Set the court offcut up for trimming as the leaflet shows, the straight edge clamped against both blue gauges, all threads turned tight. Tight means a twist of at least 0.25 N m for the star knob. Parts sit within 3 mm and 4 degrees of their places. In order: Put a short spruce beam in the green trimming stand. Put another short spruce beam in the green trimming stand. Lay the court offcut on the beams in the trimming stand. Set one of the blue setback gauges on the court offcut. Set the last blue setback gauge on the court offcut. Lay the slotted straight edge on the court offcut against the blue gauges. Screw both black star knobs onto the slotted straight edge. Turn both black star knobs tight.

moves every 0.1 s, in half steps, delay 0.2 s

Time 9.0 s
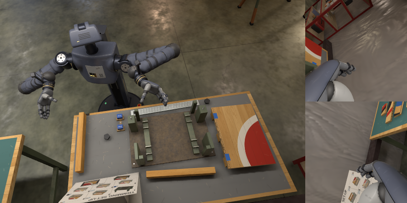C559 R343725374567491426434539436096t515488623i521606624m504606625r487607622l472604602e263763438 L490698367501495400401489499096t515512623i521394624m504394625r487393622l472396602e519715467

hold
B500500498
B500500492
B500500484
B500500475
R496500501 B501500468
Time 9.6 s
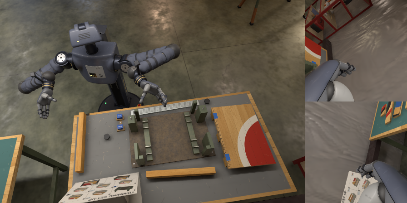C559 R340725375565491425432538437096t515488623i521606624m504606625r487607622l472604602e262763441 L488698364499495400401489502096t515512623i521394624m504394625r487393622l472396602e519715464

L496500499 B501500461
B501500455
B501500448
B501500442
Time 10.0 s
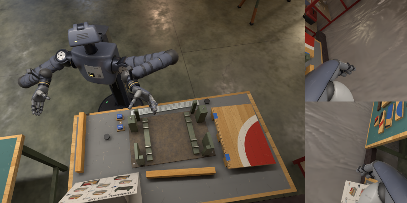C559 R326725381556491418426539445096t515488623i521606624m504606625r487607622l472604602e256763456 L472698353487495401401489513096t515512623i521394624m504394625r487393622l472396602e514714449

B501500436
R498500500 L498498500 B501500432
B501500428
B501500425
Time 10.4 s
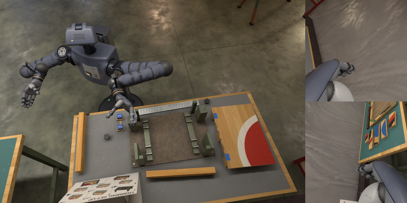C559 R306725395539491408417538461096t515488623i521606624m504606625r487607622l472604602e251763481 L443698339469495405406489532096t515512623i521394624m504394625r487393622l472396602e503714425

B501500422
L500500500 B501500419
B501500418
B501500417
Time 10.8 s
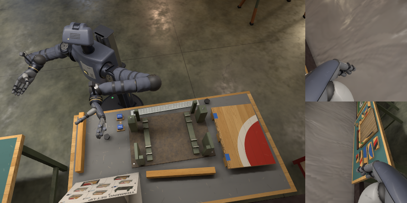C559 R284725417517491402410539481096t515488623i521606624m504606625r487607622l472604602e252763514 L405698330447495415416489553096t515512623i521394624m504394625r487393622l472396602e483714400

R500500502 B501500418
B501500419
B501500421
B502500423
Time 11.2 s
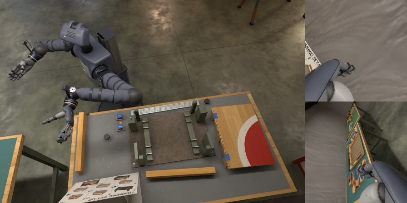C559 R268725445492491401408539505096t515488623i521606624m504606625r487607622l472604602e261763547 L363698331428495431432489572096t515512623i521394624m504394625r487393622l472396602e457714379

B502500426
B501500431
B501500436
B501500441
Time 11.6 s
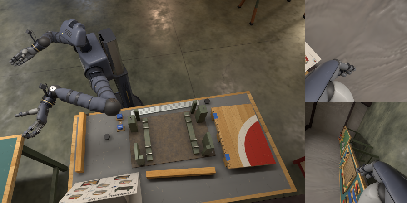C559 R260725469472491404411539523096t515488623i521606624m504606625r487607622l472604602e272763568 L330698339415495447448489585096t515512623i521394624m504394625r487393622l472396602e435714368

B501500446
B500500453
L502500500 B500500460
R502498498 B501500467
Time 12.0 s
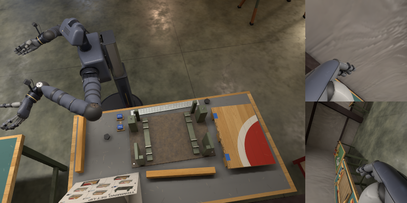C559 R258725494454491412417539540096t515488623i521606624m504606625r487607622l472604602e291763591 L302698353407495464465489593096t515512623i521394624m504394625r487393622l472396602e406714360

B501500474
L500500498 B500500482
R500500498 L502500498 B500500490
B498500497
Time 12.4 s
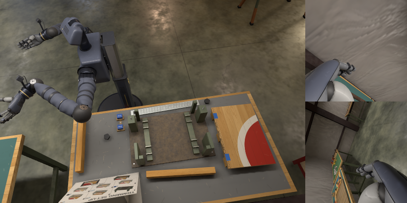C559 R258725504447491416420539546096t515488623i521606624m504606625r487607622l472604602e299763598 L290698360404495472473489596096t515512623i521394624m504394625r487393622l472396602e395714359

B490500502
B478500504
B465500507
B454499509
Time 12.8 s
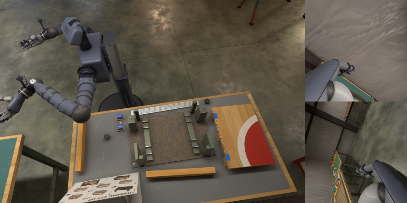C559 R262726505447492416421539547096t515488623i521606624m504606625r487607622l472604602e304763599 L293698360404496472473489596096t515512623i521394624m504394625r487393622l472396602e400715360

B446499510
B441499509
B438499508
B439499509
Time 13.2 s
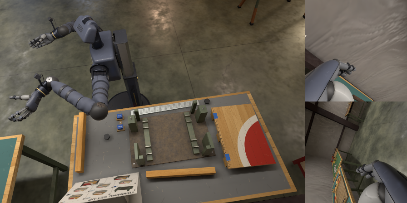C559 R285725505449491414419538544096t515488623i521606624m504606625r487607622l472604602e323763600 L321698362405495470470489595096t515512623i521394624m504394625r487393622l472396602e426715364

B443500508
B449500507
L496502499 B458500507
B470500506
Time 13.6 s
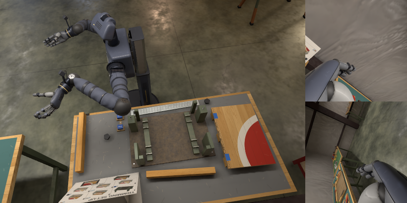C559 R310725508451491413418538542096t515488623i521606624m504606625r487607622l472604602e345763603 L350697365406495467468489594096t515512623i521394624m504394625r487393622l472396602e454715370

B483500503
hold
hold
hold
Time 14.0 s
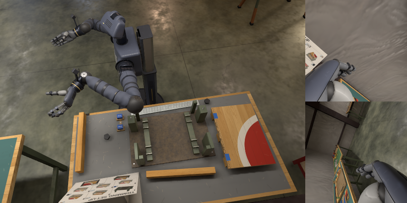C559 R319725508452491413417538541096t515488623i521606624m504606625r487607622l472604602e353763604 L360697366406495466467489594096t515512623i521394624m504394625r487393622l472396602e464715372

hold
hold
hold
hold
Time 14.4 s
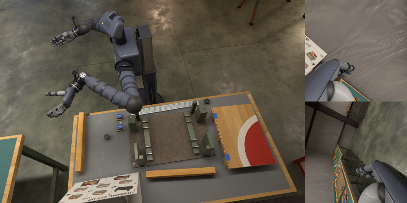C559 R318725508452491413418538541096t515488623i521606624m504606625r487607622l472604602e352763604 L359698366406495466467489594096t515512623i521394624m504394625r487393622l472396602e464715372

hold
hold
hold
hold
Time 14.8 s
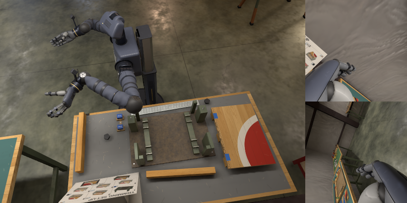C559 R318725508452491413418539541096t515488623i521606624m504606625r487607622l472604602e352763604 L359698366406495466467489594096t515512623i521394624m504394625r487393622l472396602e464715372

L498502500502500500500
L496506501504502499500
L494510499508504498500
L492514500512506498500
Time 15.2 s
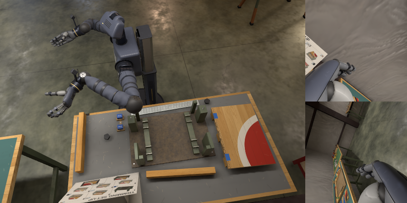C559 R318725508452491413418539541096t515488623i521606624m504606625r487607622l472604602e352763604 L359698366406496467468488594096t515512623i521394624m504394625r487393622l472396602e464715372

L490520502514508499500
L488524502518510498500e502508498
L485528505522512498500
L483530507526512497500
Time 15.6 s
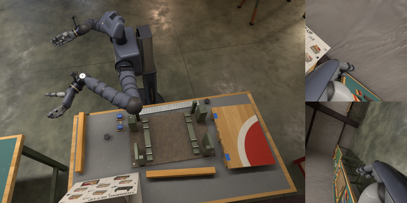C559 R318725508452491413418539541096t515488623i521606624m504606625r487607622l472604602e352763604 L356703367404500472473478594096t515512623i521394624m504394625r487393622l472396602e463717371

L480536512530514498500e497514495
L478538515535518499500e499516496
L479536518536518499500e499518494
L479534527541520500500e496518493
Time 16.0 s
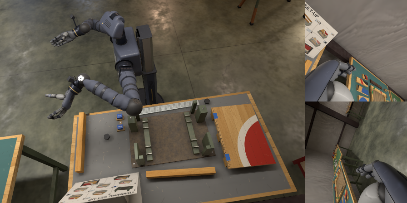C559 R318725508452491413418539541096t515488623i521606624m504606625r487607622l472604602e352763604 L352711369401506484483457589096t515512623i521394624m504394625r487393622l472396602e463720370

L478532533545522501500e496520493
L479528537548522505500e496524493
L480522543552524506500e496526493
L481514549555524507500e494526493
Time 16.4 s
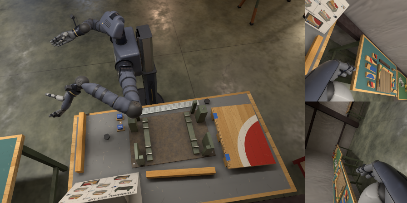C559 R318725508452491413418539541096t515488623i521606624m504606625r487607622l472604602e352763604 L347718377400507502497430571096t515512623i521394624m504394625r487393622l472396602e462724368

L482506553559524508500e494530491
L484496552563524510500e490530492
L488482551566524513500e494530493
L491470549570524514500e493532493
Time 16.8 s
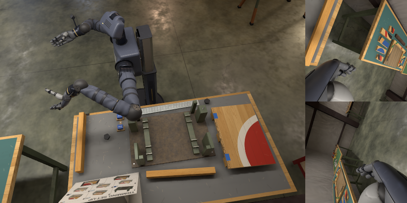C559 R318725508452491413418539541096t515488623i521606624m504606625r487607622l472604602e352763604 L343719389402495521512406532096t515512623i521394624m504394625r487393622l472396602e461730367

L495456544573522516500e493532493
L497444535577520517500
L501434524579520517500
L506428509581518516500
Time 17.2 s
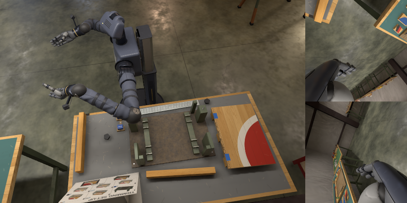C559 R318725508452491413418539541096t515488623i521606624m504606625r487607622l472604602e352763604 L342709399408469526524406475096t515512623i521394624m504394625r487393622l472396602e459736365

L509422492585516517500
L509420474587516517500
L510422457589514515500
L510428439590512512500
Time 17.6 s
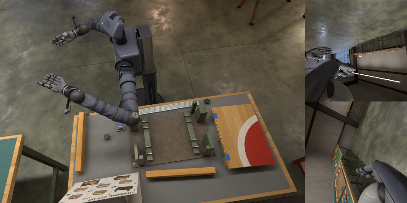C559 R318725508452491413418539541096t515488623i521606624m504606625r487607622l472604602e352763604 L344691397416446509527444422096t515512623i521394624m504394625r487393622l472396602e457744364

L509440423592512512500
L508452411594512510500e482544500
L504468401593514506500e484538501
L499486394592514502500e482536502
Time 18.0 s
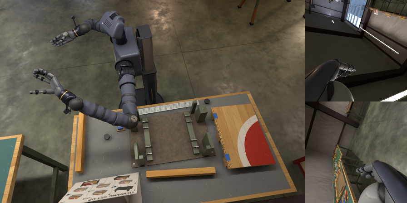C559 R318725508452491413418539541096t515488623i521606624m504606625r487607622l472604602e352763604 L346677379420445476521511403096t515512623i521394624m504394625r487393622l472396602e453752364

L495502393592514500500e478534502
L489522396591516498500e480536504
L486538403591518496500
L480554412588520492500
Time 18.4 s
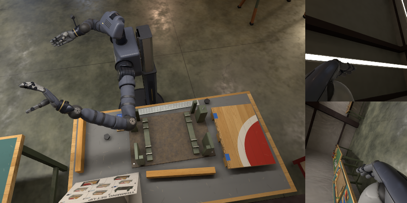C559 R318725508452491413418539541096t515488623i521606624m504606625r487607622l472604602e352763604 L345678355416470455511572432096t515512623i521394624m504394625r487393622l472396602e450759364

L475564426586522491500e479534506
L472572440584526489500e479532506
L469578455579528488500e479534508
L467584470574528485500e479530508
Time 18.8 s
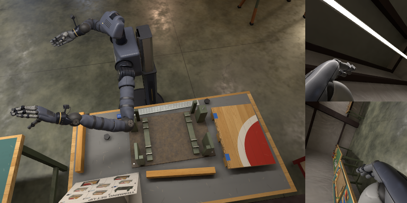C559 R318725508452491413418539541096t515488623i521606624m504606625r487607622l472604602e352763604 L339693338407506463510599489096t515512623i521394624m504394625r487393622l472396602e445766366

L466592482571528479500e481526508
L465606491566528472500e487522507
L467622500558528462500e493516506
L477634509550528453500e498508502
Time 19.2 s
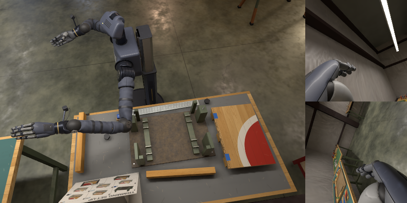C559 R318725508452491413418539541096t515488623i521606624m504606625r487607622l472604602e352763604 L331716334406533494528588538096t515512623i521394624m504394625r487393622l472396602e442772367

L491632516539528451500e504502501
L505622524531528451500e506496499
L516610529525528454500e508494498
L525596532522528459500e508494498
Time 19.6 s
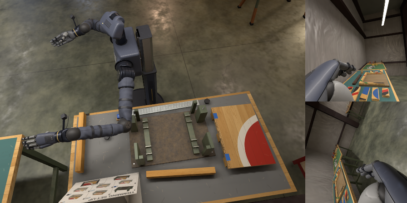C559 R318725508452491413418538541096t515488623i521606624m504606625r487607622l472604602e352763604 L329745339425560528565556552096t515512623i521394624m504394625r487393622l472396602e442773368

L531584534519528463500e506496499
L535570534518528470500e505494497
L537558533519528474500
L539546531518526476500
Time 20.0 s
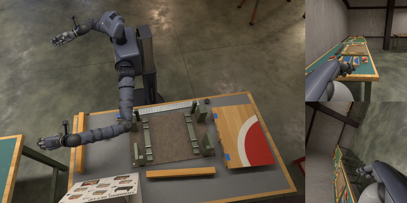C559 R318725508452491413418539541096t515488623i521606624m504606625r487607622l472604602e352763604 L337765347452571552586528542096t515512623i521394624m504394625r487393622l472396602e444772367

L536536527514524481500
L536528525513522485500e504494497
L533524522514520487500e504492497
L530518518512518487500
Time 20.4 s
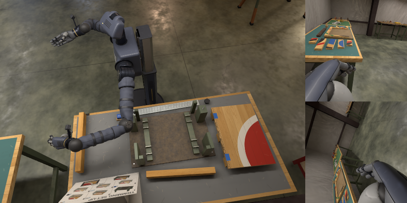C559 R318725508452491413418539541096t515488623i521606624m504606625r487607622l472604602e352763604 L346773355474569567596510527096t515512623i521394624m504394625r487393622l472396602e444772367

L526512515509516492500
L519508513507512494500
L514508509505508495500
L511504506504506497500
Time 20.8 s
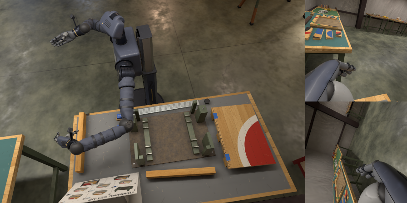C559 R318725508452491413418539541096t515488623i521606624m504606625r487607622l472604602e352763604 L352777358486565574599502516096t515512623i521394624m504394625r487393622l472396602e445771367

hold
hold
hold
Le505488495
L500500502e516470491
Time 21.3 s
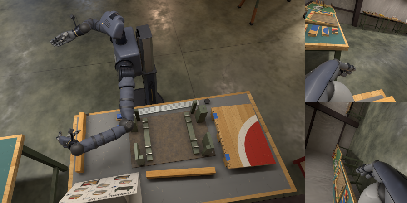C559 R318725508452491413418539541096t515488623i521606624m504606625r487607622l472604602e352763604 L353777359489564576599500514096t515512623i521394624m504394625r487393622l472396602e445772367

Le520458488
L500498500500500500500e516454489
Le514454491
Le513460493
